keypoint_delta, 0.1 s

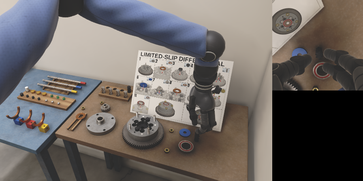R 211 638 661, 1 100 1, 39 0 -92, 21, tips 0 -23 177, 15 21 178, -15 21 178. Base. Camera 1524, -3 57 82, 100 6 0

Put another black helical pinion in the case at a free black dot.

R500501500498500505501500497t500499500i500500500m500500500 B500500500
